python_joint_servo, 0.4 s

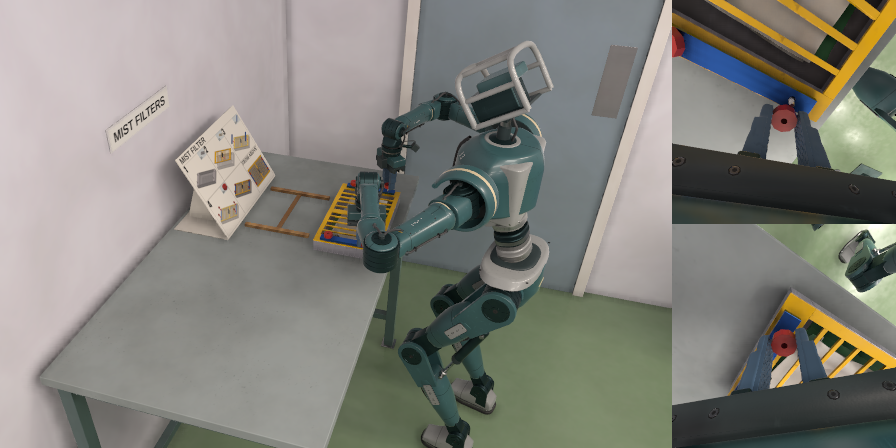R joints 89 25 -87 108 -91 94 -157, 397 -47 77, 0 -1 -100, -87 50 -1, 26. L joints 77 77 -76 136 -91 94 0, 308 281 67, -1 1 -100, -86 -51 0, 25. Torso joints 358. Base. Camera -371 1617 1171, 41 -71 -57, -86 -52 2
right.servo_j([1.549, 0.431, -1.510, 1.883, -1.580, 1.632, -2.737])
right.gripper.move(0.026)
left.servo_j([1.348, 1.338, -1.323, 2.378, -1.581, 1.640, -0.004])
left.gripper.move(0.025)
torso.move(0.358)
base.move(0.000, 0.000, 0.000)

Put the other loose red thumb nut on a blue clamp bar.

right.gripper.move(0.016)
left.servo_j([1.336, 1.341, -1.331, 2.379, -1.596, 1.628, -0.006])
left.gripper.move(0.016)
